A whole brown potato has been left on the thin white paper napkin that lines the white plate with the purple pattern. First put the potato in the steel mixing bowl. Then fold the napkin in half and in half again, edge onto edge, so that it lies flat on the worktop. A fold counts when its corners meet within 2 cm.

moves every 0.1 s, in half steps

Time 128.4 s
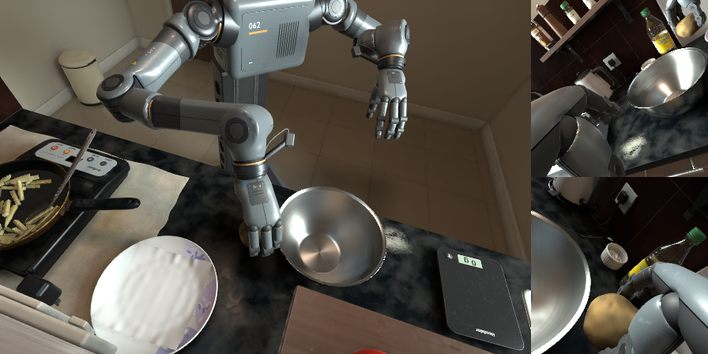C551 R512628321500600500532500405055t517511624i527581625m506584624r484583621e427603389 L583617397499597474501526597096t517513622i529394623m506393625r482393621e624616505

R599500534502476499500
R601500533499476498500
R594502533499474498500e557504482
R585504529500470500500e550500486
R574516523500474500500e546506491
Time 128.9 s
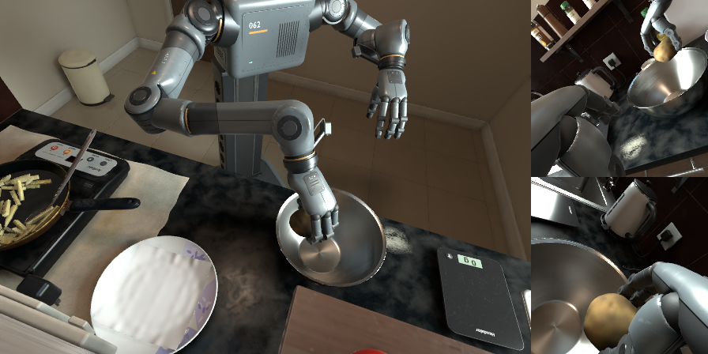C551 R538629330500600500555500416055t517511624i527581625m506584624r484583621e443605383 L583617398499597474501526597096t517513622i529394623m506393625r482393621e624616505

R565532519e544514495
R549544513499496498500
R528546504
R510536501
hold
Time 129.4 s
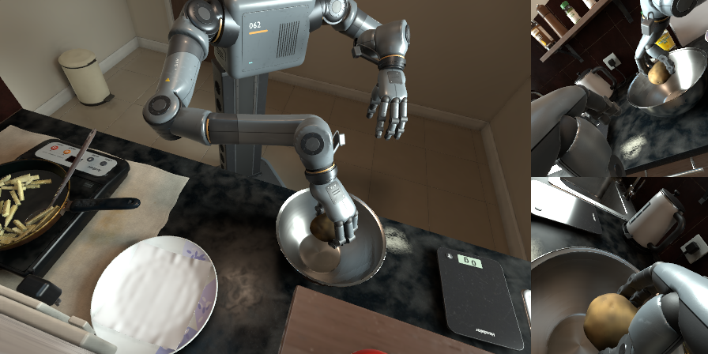C551 R549640333500600500560500420055t517511624i527581625m506584624r484583621e450610383 L583617397499597474501526597096t517513622i529394623m506393625r482393621e624616505

hold
R498498501
hold
R500512500
R501532497
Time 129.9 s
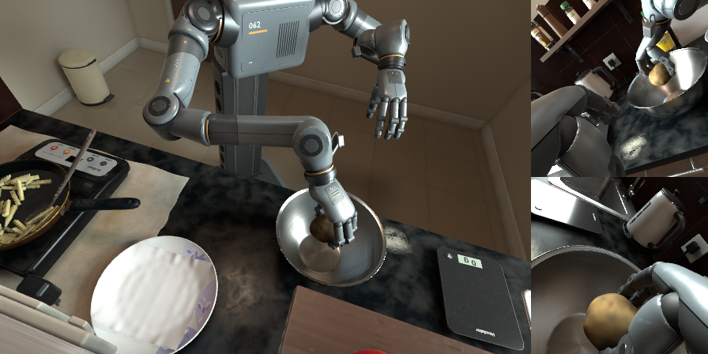C551 R549641333500600500560500420055t517511624i527581625m506584624r484583621e450610383 L583617398499597474501526597096t517513622i529394623m506393625r482393621e624616505

R502552496
R506560494
R506564494
R504564495
R502554496
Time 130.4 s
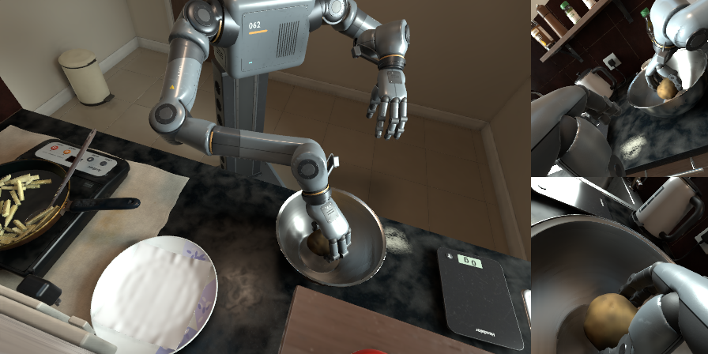C551 R550657331500600500560500420055t517511624i527581625m506584624r484583621e452617386 L583617398499597474501526597096t517513622i529394623m506393625r482393621e624616505

R502542499
R502528499
R500524500
R500518500
R498508501
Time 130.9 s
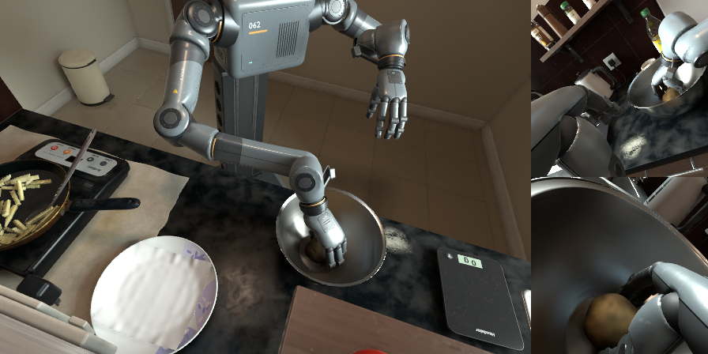C551 R551666331500600500560500420055t517511624i527581625m506584624r484583621e453620387 L583617398499597474501526597096t517513622i529394623m506393625r482393621e624616505

hold
hold
hold
R500500500t500514499i500492500m500496500r500498500
Rt499500500i500499500m500499500r500499500
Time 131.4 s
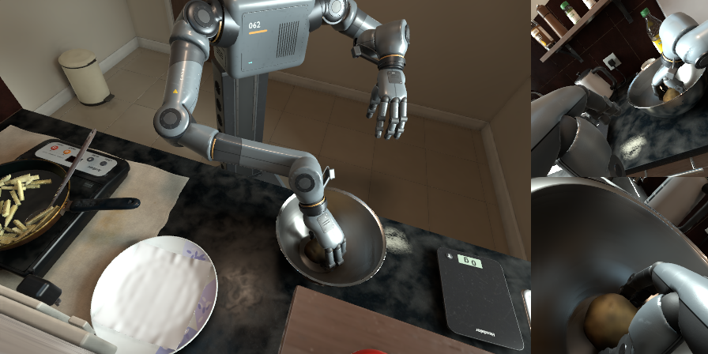C551 R551666331500600500560500420056t517511624i527582625m506584624r484583621e453620387 L583617398499597474501526597096t517513622i529394623m506393625r482393621e624616505

Rt500499500i500501500m500501500r500501500
Rt500499500i500502500m500502500r500502500
Rt500499500i500502500m500503500r500503500
Rt500498500i500503500m500503500r500503500
Rt500492500i501508500m500508500r499508500
Rt500492500i501509500m500508500
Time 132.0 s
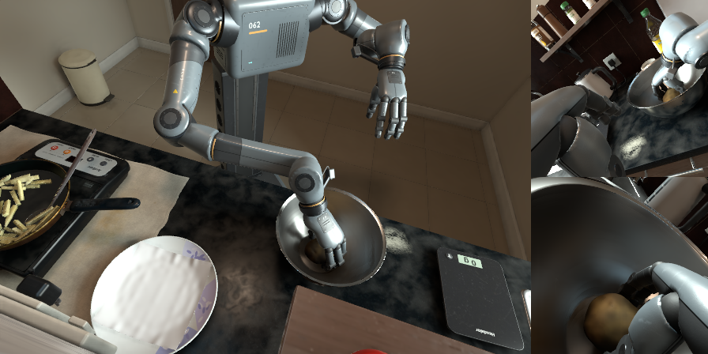C551 R551666331500600500560500420069t517504624i527588625m506590624r484589621e453620388 L583617398499597474501526597096t517513622i529394623m506393625r482393621e624616505

Rm500505500
Rt500498500
R500486500r500501500
R500464500e497480490
R499438503
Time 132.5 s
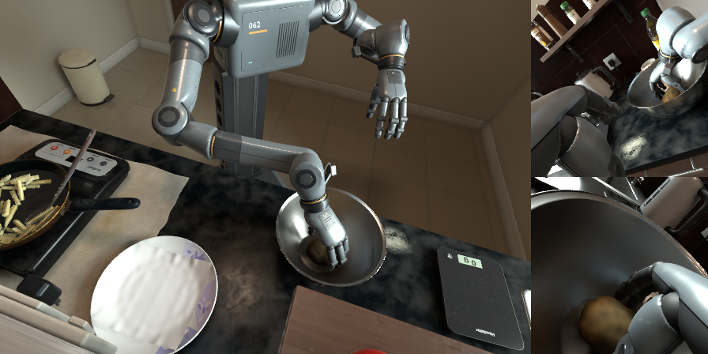C551 R551661331500600500560500420076t516500624i528593625m506593624r483593621e452618387 L583617397499597474501526597096t517513622i529394623m506393625r482393621e624616505

R497422507
R492410507
R492398510
R481398504500502500500
R463408496500506500500
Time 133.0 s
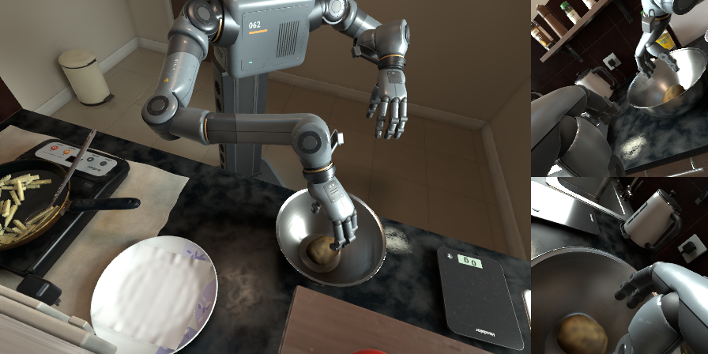C551 R547636332501600499559499419076t516500624i528593625m506593624r483593621e450610383 L583617398499597474501526597096t517513622i529394623m506393625r482393621e624616506

R442436485498514501500e463468496
R424468473496526500500e451480504
R410492465496532500500e444494512
R402502461496534500500e440496517
R397504459493534500500
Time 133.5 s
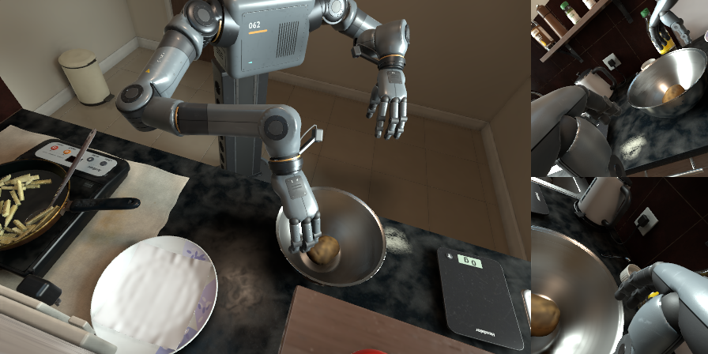C551 R524630324500600495536495407076t516500624i528593625m506593624r483593621e436605385 L583617397499597474501526597096t517513622i529394623m506393625r482393621e624616505

R396504457493534500500
R397504459494534501500
R398504458494534501500
R398506458494532501500
R397506459494532501500e456486524
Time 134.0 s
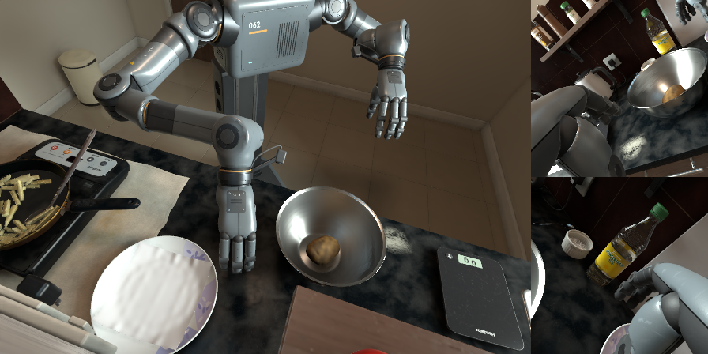C551 R496631312498599489505489401076t516500624i528593625m506593624r483593621e422604391 L583617398499597474501526597096t517513622i529394623m506393625r482393621e624616505

R400506462493534500500e465484519
R406510463493536500500e474490515
R411522464493534500500
R416534464494530501500
R421550468496528500500
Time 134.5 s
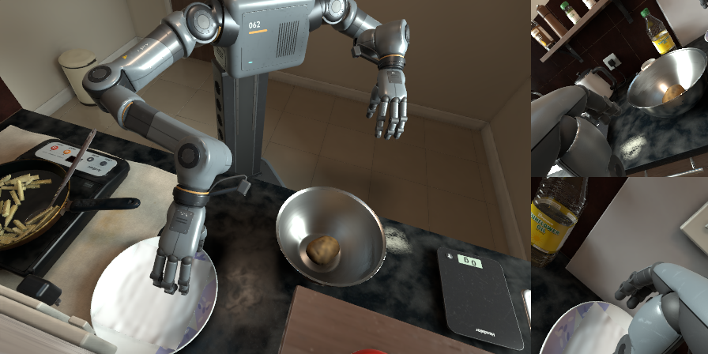C551 R471637302494599485475484405076t516500624i528593625m506593624r483593621e415602396 L583617398499597474501526597096t517513622i529394623m506393625r482393621e624616506

R422566470496526500500
R427578471494524501500
R434584474494524501500e502528508
R446578479496522500500e508528505
R461562486496516500500e510524501
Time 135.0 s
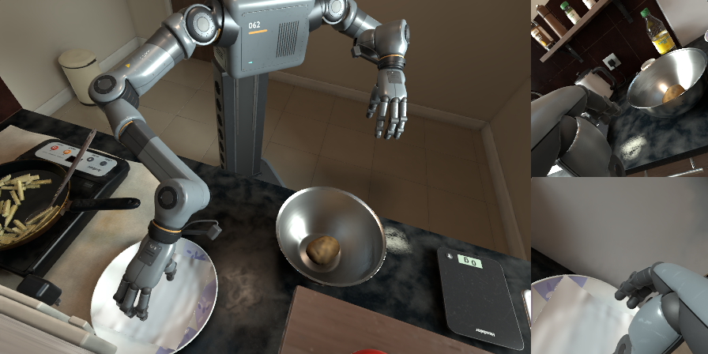C551 R453657295490598483454480413076t516500624i528593625m506593624r483593621e414609399 L583617397499597474501526597096t517513622i529394623m506393625r482393621e624616506

R476548491498510501500e508518502
R491540496
R497532499
R500526500
R500516500
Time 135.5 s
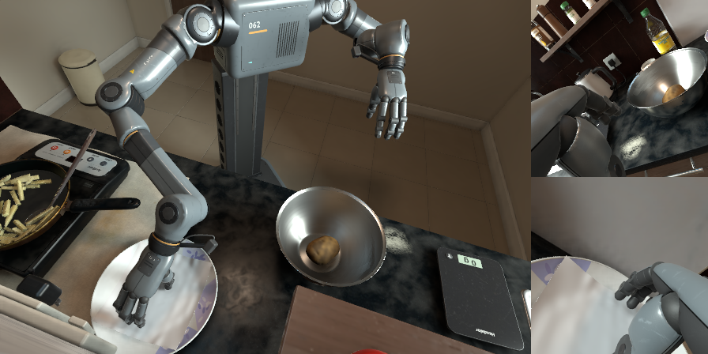C551 R451666294490598482452480415076t516500624i528593625m506593624r483593621e417613399 L583617398499597474501526597096t517513622i529394623m506393625r482393621e624616506

hold
hold
hold
R500502500
hold
hold
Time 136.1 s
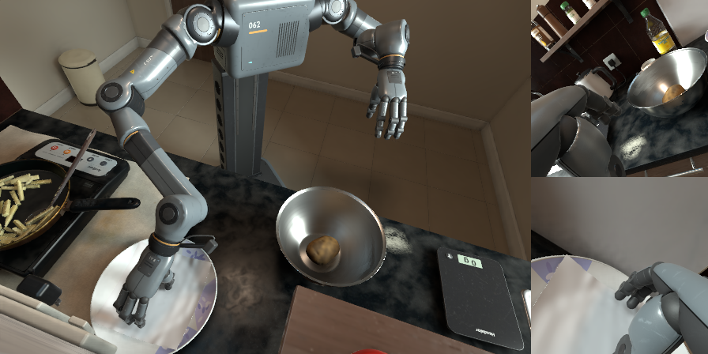C551 R451667294490598483452480415076t516500624i528593625m506593624r483593621e417614399 L583617398499597474501526597096t517513622i529394623m506393625r482393621e624616506

hold
R500506500t501500499
R500508500
hold
R500508500
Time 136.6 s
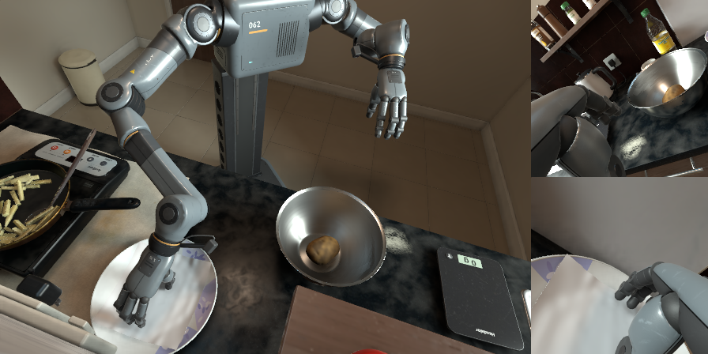C551 R451667294490598483452480415076t517501623i528593625m506593624r483593621e417614399 L583616398499597474501526597096t517513622i529394623m506393625r482393621e624616505

hold
Rt501500501
hold
R499506498t501500501
R500504500
R504504502
R509504504
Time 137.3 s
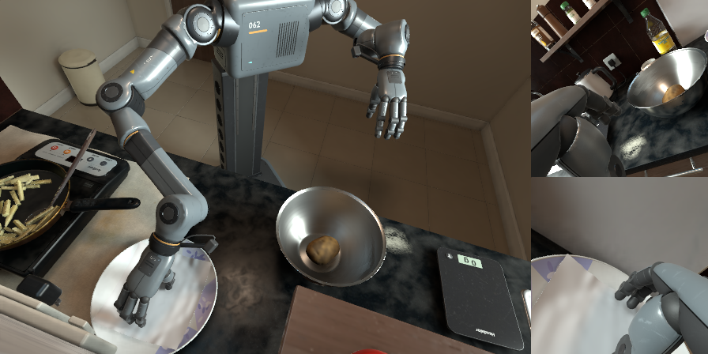C551 R451667294490598483452480415075t517502624i528593625m506593624r483593621e417614399 L583617398499597474501526597096t517513622i529394623m506393625r482393621e624616506

R514504508
R518504510t501498500
R520504509
R520504509
R517504509t501497500
